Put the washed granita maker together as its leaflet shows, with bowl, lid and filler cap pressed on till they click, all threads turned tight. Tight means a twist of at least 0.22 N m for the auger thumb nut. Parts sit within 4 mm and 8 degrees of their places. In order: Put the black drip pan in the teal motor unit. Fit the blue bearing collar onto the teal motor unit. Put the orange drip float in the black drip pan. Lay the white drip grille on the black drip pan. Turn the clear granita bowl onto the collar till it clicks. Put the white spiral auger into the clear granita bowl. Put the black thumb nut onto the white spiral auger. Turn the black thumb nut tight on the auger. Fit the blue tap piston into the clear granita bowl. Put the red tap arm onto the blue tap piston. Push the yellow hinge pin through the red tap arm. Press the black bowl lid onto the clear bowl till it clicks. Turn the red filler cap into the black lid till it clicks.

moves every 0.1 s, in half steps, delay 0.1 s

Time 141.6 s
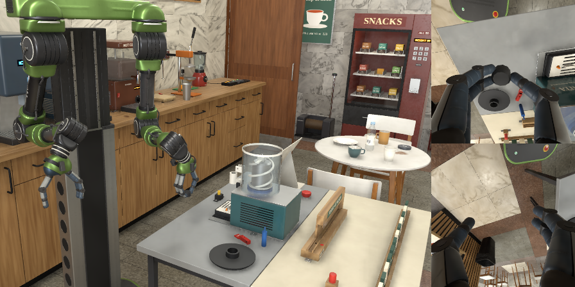C516 R375644570513598488573499569100t500441645i512558647m488558646e318604646 L475666645504600499569498573025t500520645i512479646m488478646e422615709

L607380538500496490500
L607380538502496490500
L609380538501496492500
L609380540501496492500
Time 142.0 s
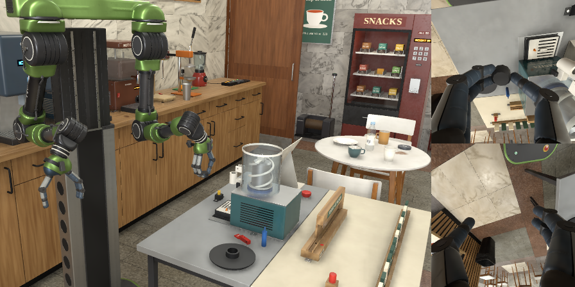C516 R375644570513598488573499569100t500441645i512558647m488558646e318604646 L495644651509600499566495575025t500520645i512479646m488478646e424616700

L613384541501494492500
L617392541501494492500
L627406543501492496500
L635422544500490500500
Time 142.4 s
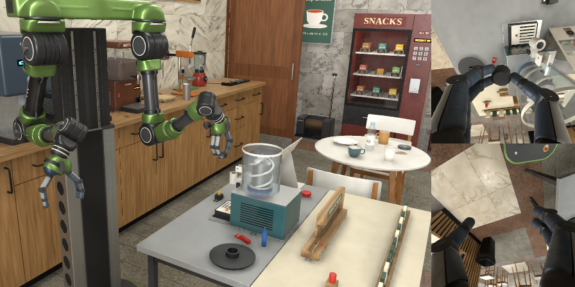C516 R375644570513598488573499569100t500441645i512558647m488558646e318604646 L513625657513599499564492577025t500520645i512479646m488478646e436617688

L639452543499488506500
L637482541498484512500
L624514535497482516500
L607534530497482518500
